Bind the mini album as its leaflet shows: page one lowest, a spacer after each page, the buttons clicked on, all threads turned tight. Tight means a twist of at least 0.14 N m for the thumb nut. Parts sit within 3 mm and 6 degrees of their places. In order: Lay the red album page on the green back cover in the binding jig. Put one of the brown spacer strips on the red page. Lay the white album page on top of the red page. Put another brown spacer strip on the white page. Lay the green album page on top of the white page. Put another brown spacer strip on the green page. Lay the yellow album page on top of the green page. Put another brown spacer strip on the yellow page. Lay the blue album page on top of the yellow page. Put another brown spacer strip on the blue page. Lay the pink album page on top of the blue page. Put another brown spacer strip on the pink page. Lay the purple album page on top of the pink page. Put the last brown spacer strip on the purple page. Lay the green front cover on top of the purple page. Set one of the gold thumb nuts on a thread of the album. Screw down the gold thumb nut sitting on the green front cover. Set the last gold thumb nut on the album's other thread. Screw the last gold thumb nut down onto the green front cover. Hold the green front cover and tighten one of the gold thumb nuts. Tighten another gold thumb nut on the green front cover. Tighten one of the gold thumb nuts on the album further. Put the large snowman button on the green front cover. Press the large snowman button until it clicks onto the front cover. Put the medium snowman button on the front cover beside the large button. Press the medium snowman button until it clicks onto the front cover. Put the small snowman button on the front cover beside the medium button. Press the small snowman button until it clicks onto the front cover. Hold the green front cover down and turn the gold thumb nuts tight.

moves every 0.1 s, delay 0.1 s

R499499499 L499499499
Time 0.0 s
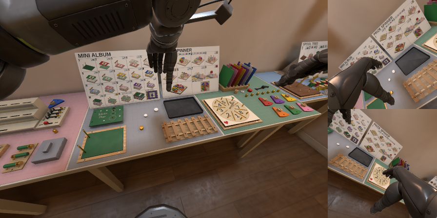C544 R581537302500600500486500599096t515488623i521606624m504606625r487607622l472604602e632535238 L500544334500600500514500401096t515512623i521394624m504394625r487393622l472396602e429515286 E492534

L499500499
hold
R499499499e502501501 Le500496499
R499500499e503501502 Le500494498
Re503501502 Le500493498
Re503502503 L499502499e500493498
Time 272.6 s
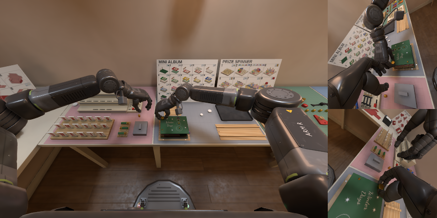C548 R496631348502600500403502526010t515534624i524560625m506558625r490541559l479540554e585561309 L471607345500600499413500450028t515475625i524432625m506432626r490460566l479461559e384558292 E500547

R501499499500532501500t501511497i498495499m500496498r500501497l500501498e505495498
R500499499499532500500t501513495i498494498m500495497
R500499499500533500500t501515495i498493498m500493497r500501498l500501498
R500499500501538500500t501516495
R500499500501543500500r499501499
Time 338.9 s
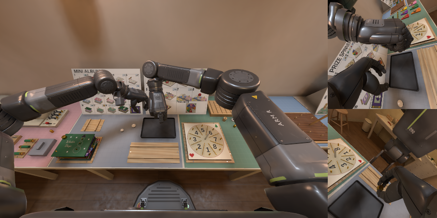C548 R495607330501600500517500401011t515532624i524557625m506559625r490543556l478542551e551552315 L468608345500600500413500450028t515475625i524432625m506432626r490460566l479461559e383558290 E500547

B498509500
B497516500
B495523500
B493529500
B492534500
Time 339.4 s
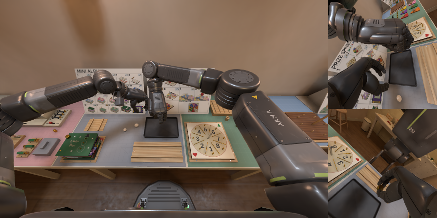C548 R495607330500600500517500401011t515532624i524557625m506559625r490543556l478542551e549552315 L468608345500600500413500450028t515475625i524432625m506432626r490460566l479461559e380558289 E500547

B491540500
B490545500
B489549499
B488553499
B487556500
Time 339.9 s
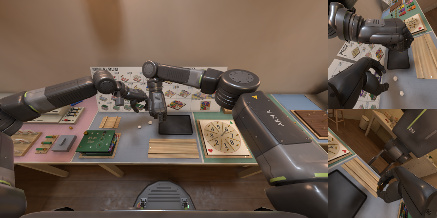C548 R495607330500600500517500401011t515532624i524557625m506559625r490543556l478542551e551552315 L468608345500600500413500450028t515475625i524432625m506432626r490460566l479461559e382558290 E500547

B486559500
B486560500
B486562500
B486563500
B486563500
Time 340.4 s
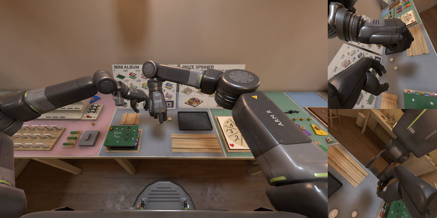C548 R495607330500600500517500401011t515532624i524557625m506559625r490543556l478542551e548552315 L468608345500600500413500450028t515475625i524432625m506432626r490460566l479461559e379558289 E500547

B486562500
B486562499
Rt500512496 B486560499
B487556500
B488552500
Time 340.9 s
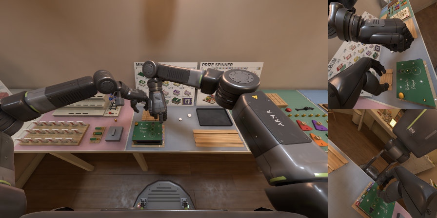C548 R495607330501600500517500401011t515532624i524557625m506559625r490543556l478542551e549553315 L469608345500600500413500450028t515475625i524432625m506432626r490460566l479461559e381558290 E500547

B489549500
B490543500
B491539500
B493534500
B494528500
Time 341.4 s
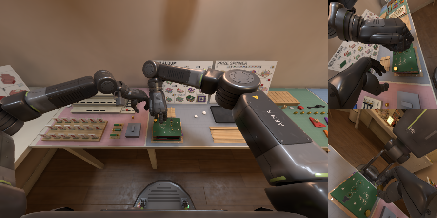C548 R496607330501600500517500401011t514532624i524557625m506559625r490543556l478542551e552553315 L469608345500600500413500450028t515475625i524432625m506432626r490460566l479461559e384558290 E500547

B495521500
B497515499
B498508500
hold
hold
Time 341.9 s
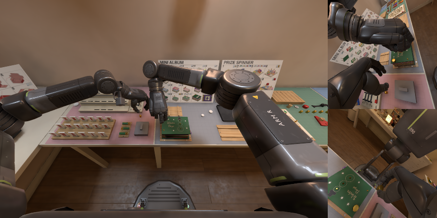C548 R496607330501600500517500401011t514532624i524557625m506559625r490543556l478542551e553553315 L469608345500600500413500450028t515475625i524432625m506432626r490460566l479461559e384558291 E500547

hold
hold
hold
R502516498 L503513499
R505533497 L508527499
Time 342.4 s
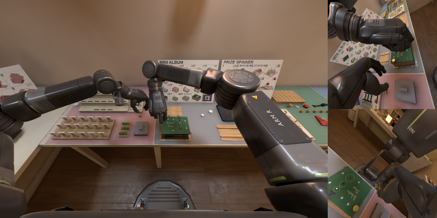C548 R495608330500600500517500401011t514532624i524557625m506559625r490543556l478542551e552554315 L469608345500600500413500450028t515475625i524432625m506432626r490460566l479461559e383559290 E500547

R506541498 L510533499
R505536499501500501500e500517499 L509529499
R503521498 L505518499
R502506498
hold
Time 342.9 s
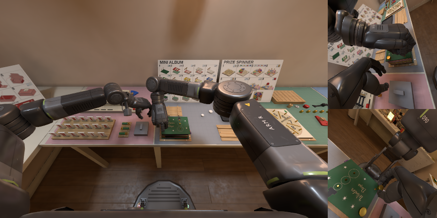C548 R497625329500600500517500401011t514532624i524557625m506559625r490543556l478542551e552562315 L472622345500600500413500450028t515475625i524432625m506432626r490460566l479461559e386565291 E500547

hold
L501499499
hold
R502499499 L502499499
R503499499 L502499499
L502499499
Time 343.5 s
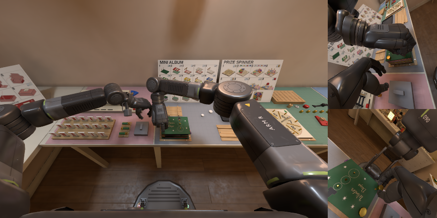C548 R497625330500600500517500401011t514532624i524557625m506559625r490543556l478542551e553562315 L472622345500600500413500450028t515475625i524432625m506432626r490460566l479461559e386565292 E500547

hold
hold
R501504499
R501509499t502517494i498490496m500492497
R501510498t503521493i498488495m500491496
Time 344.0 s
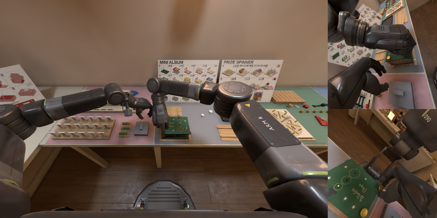C548 R497627330500600500517500401011t514532624i524556625m506559625r490543556l478542551e553563315 L472622345500600500413500450028t515475625i524432625m506432626r490460566l479461559e386565292 E500547

R501509498m500490496
R501507499t503521493
R501505499m500489496
R501503499
R501503499
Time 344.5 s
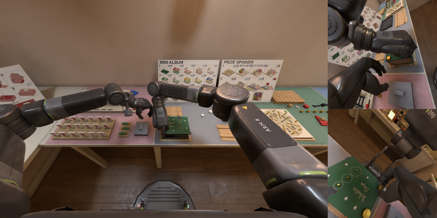C548 R497631330500600500517500401010t515533624i525555625m507559625r490543556l478542551e552565314 L472622345500600500413500450028t515475625i524432625m506432626r490460566l479461559e386565292 E500547

R501504499
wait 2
R501503500
R501502500
R500502500
R499502500
R499502499
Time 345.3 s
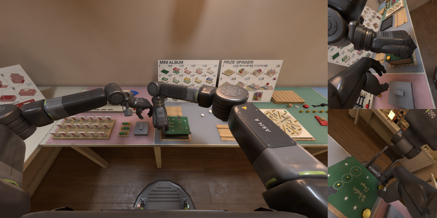C548 R497631330500600500517500401010t515533624i525555625m507559626r490543556l478542551e552565315 L472622345500600500413500450028t515475625i524432625m506432626r490460566l479461559e386565292 E500547

R499503498
R500503497
R501502497
R502502497
R503502498
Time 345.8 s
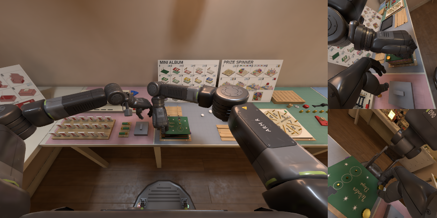C548 R497631329500600500517500401010t515532624i525555625m507559625r490543556l478542551e552565314 L472622345500600500413500450028t515475625i524432625m506432626r490460566l479461559e386565292 E500547

R503502499t503522492m499490495
R502502500
R501502501
R500502501
hold
R499502500
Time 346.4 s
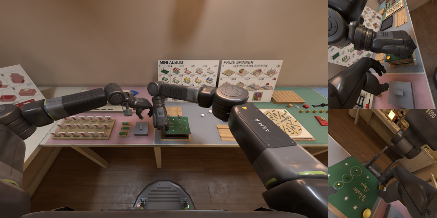C548 R497631330500600500517500401010t515533624i525555625m507560625r490543556l478542551e552566315 L472622345500600500413500450028t515475625i524432625m506432626r490460566l479461559e386565292 E500547

R499502499t504521492m498488495
R500502498
hold
R501503498
hold
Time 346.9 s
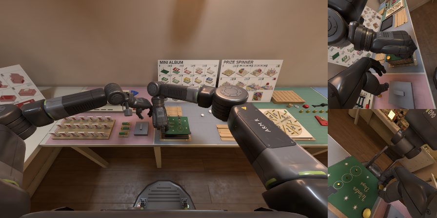C548 R497631330500600500517500401009t515533624i525556625m505558625r490543556l478542551e552566314 L472622345500600500413500450028t515475625i524432625m506432626r490460566l479461559e386565292 E500547

hold
R501502499500525500500e517502500
R501503499500550500500t503519493m501491496
R501502499500559501500t502518494m501492496e552506494
R501502499500560501500t502517494i497489496
R501502499500560501500e555499487
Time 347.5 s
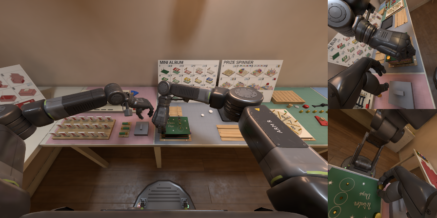C548 R497631330500600501460501408009t515533624i525556625m506559625r490543556l478542551e566567313 L472622345500600500413500450028t515475625i524432625m506432626r490460566l479461559e386565292 E500547

R501502499500559501500t503516495
R501501499499550501500i496490496e537489488
R501501499499542501500e525479492
R501502500500538500500
R501502500501534500500t503516495
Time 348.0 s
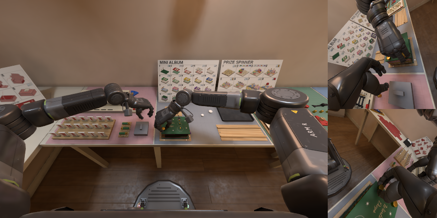C548 R497631330501600500401501488010t515533624i524556625m506559625r490543556l478542551e589558307 L472622345500600500413500450028t515475625i524432625m506432626r490460566l479461559e386565292 E500547

R501501500500528501500m500492497e500471501
R502501500500525501500
R502501500500525500500
R501501499500525500500m499492497
R501502499500530500500
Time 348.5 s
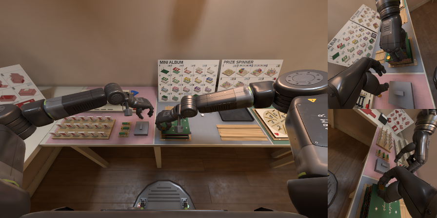C548 R497631330500600500407500538010t515533624i524557625m507559625r490543556l478542551e590550307 L472622345500600500413500450028t515475625i524432625m506432626r490460566l479461559e386565292 E500547

R501502499500537500500
R501501500501542500500
R501501500501549500500e480528506
R501501500500556500500
R501501500500560500500e454525512
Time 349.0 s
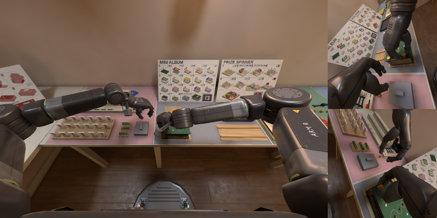C548 R497631330500600500450500587010t515533624i524556625m506559625r490543556l478542551e586563308 L472622345500600500413500450028t515475625i524432625m506432626r490460566l479461559e386565292 E500547

R501500500501558500500
R501500499501538499500
R501500499501515499500
R502500499
hold
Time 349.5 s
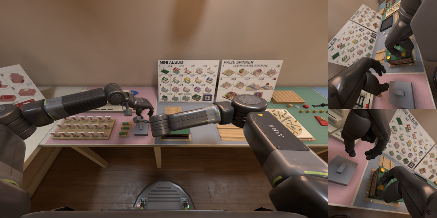C548 R497631330500600500526500597010t515533624i524556625m506559625r490543556l478542551e569573311 L472622345500600500413500450028t515475625i524432625m506432626r490460566l479461559e386565292 E500547

Rt502513496i498492497m500494497
Rt500505499i499497499m500498499
R501500499500499500500t500499500i500501500m500501500
R501500499500498500500t500499500i500501500m500501500
R502500499500496500500t500498500i500502500m500502500
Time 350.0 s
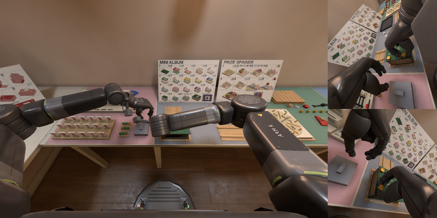C548 R497631330500600500524500597013t515531624i524558626m506560625r490543556l478542551e569573311 L472622345500600500413500450028t515475625i524432625m506432626r490460566l479461559e386565292 E500547

R501500499500477500500t500498500i500502500m500502500e520488498
R501500499500455500500t500495500i500506500m500506500r500499501l500500501
R502498499500443500500t500497500i500507500r500498504l500499504e547475490
R502498499499441500500t500499500r500499503l500499503
R501498499499445501500m501501500r500499506l501498505e531472490
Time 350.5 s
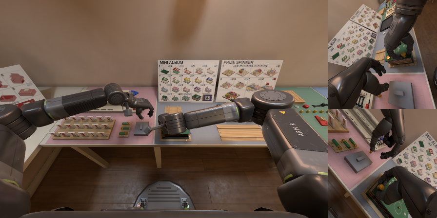C548 R497632330502600499449501586024t515527624i524565625m506566625r490541559l478541554e586563308 L472622345500600500413500450028t515475625i524432625m506432626r490460566l479461559e385565292 E500547

R500497499500450502500l500500503
R500497499500457502500l500500503e500458501
R500497500500467501500r500500502l500500502
R500497501500475501500r500500502
R500498501500479501500r500500502e493488502
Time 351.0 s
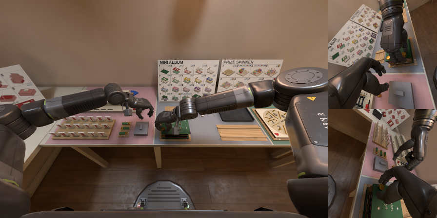C548 R497631329501600499405501531024t515528624i524566626m506566625r490541564l478540558e587544308 L472622345500600500413500450028t515475625i524432625m506432626r490460566l479461559e386565292 E500547

R500498501500480501500l501500501e502513500
R500498499500478500500r500499501e509532498
R501500498500472500500r500499501e506543498
R501499499500465500500l500499501
R501498499500461500500
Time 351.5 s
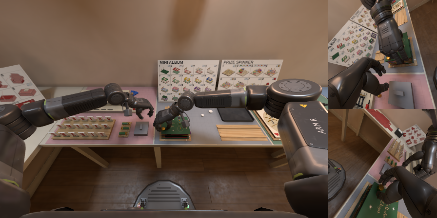C548 R497631330501600500401501483024t515528624i524566626m506566625r490540566l479539559e587559308 L472622345500600500413500450028t515475625i524432625m506432626r490460566l479461559e385565292 E500547

R500499499500453500500
R500500499500445500500e457513513
R499499499500442500500
R499498499500440500500e442500512
R500499499500440500500
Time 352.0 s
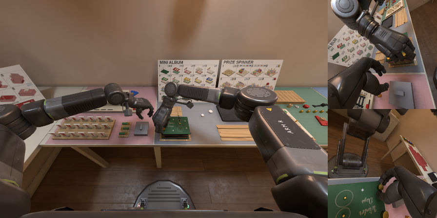C548 R497631329499600499461499408024t515528624i524566626m507566625r490540566l479539560e565565313 L472622345500600500413500450028t515475625i524432625m506432626r490460566l479461559e386565292 E500547

R501499500501443499500e447495504
R501499499501461499500
R502498500501484499500
hold
hold
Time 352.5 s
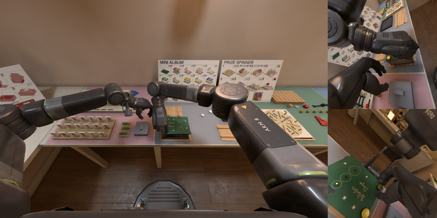C548 R497631330499600499517499401024t515528624i524566626m507566625r490540566l479539560e552564315 L472622345500600500413500450028t515475625i524432625m506432626r490460566l479461559e386565292 E500547

R501500500t500501500i500498500m500498500
R500500500501501499500t500504500i500494500m500495500
Rm500495500
R501499499500502500500t500504500i500494500m500495500
Rt500504500i500498500m500495500
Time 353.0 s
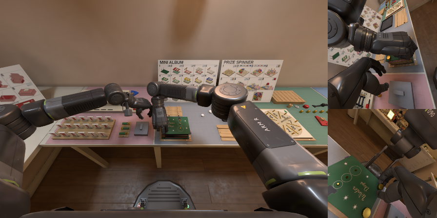C548 R497631330501600500515500401015t515531624i524561626m507561625r490540566l479539560e551564315 L472622345500600500413500450028t515475625i524432625m506432626r490460566l479461559e386565292 E500547

R501499499500506500500t500504500m500495500
R501499499501526500500t501503499i499496499m500498499
R501500499501547500500t501510497i499493498m499496497r500501498l500501498e541502498
R502500499500557501500t502515495i498491497m499494496r500500497l501500497
R502499499500559501500t502516495i498491497m499493497l501501497e556500491
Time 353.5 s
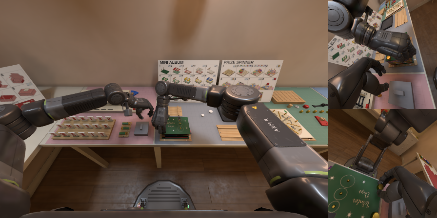C548 R497631330501600500458501409011t514533624i524559626m506559625r490540564l479539558e566565313 L472622345500600500413500450028t515475625i524432625m506432626r490460566l479461559e386565292 E500547

R501499499500559501500t503515495r500500497l501501497
R501499499500558501500t504515495r500500497e549489486
R501498499500550501500r500500497l500500498
R500498499500541501500r500500497l500500498e522477493
R500499499501536501500
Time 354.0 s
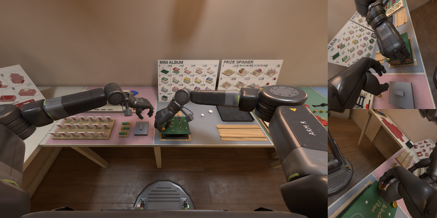C548 R497631330501600499403501476010t514534624i524559626m505558625r490540561l479540555e585561309 L472622345500600500413500450028t515475625i524432625m506432626r490460566l479461559e385565292 E500547

R500499499501532501500i498490496r500501497l500501498e504465499
R500499499500527501500t504513496i498491497m500496498l500501498
R500499498500524500500t504515495e498485500
R500499498500523500500i498491497r499501499l500501499
R500499498500524500500l500501499
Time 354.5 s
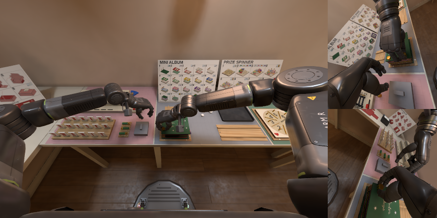C548 R497632330500600500406500533010t514534624i524559626m505558625r490541557l478541552e588547308 L472622345500600500413500450028t515475625i524432625m506432626r490460566l479461559e386565292 E500547

R500499498500529500500r500501499
R499499499500536500500
R499499499500541500500
R499499500500549500500r500501499e481530506
R499499500501556500500
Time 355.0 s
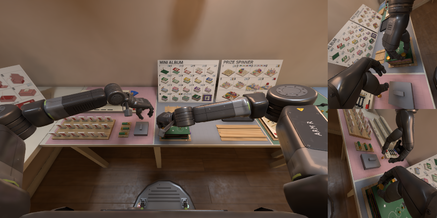C548 R497632330500600499449501586010t514534624i524559626m505558625r490542556l478542551e586562308 L472622345500600500413500450028t515475625i524432625m506432626r490460566l479461559e385565292 E500547

R499499500501559500500e455526512
R499499500500558499500
R500499500500540499500
R500499500501517499500
R501498500500504499500
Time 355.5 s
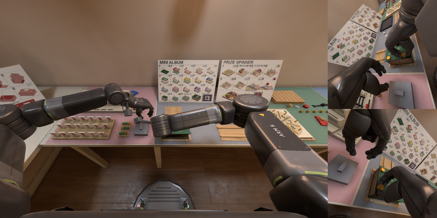C548 R497632330499600501525500597010t513533624i523558625m505558625r490543556l478542551e570573311 L472622345500600500413500450028t515475625i524432625m506432626r490460566l479461559e386565292 E500547

Re497498501
hold
hold
Rt505514496i499493498
R501499500500499500500t502506498i500497499m500498499
R501499500500498500500t500499500i500501500m500501500
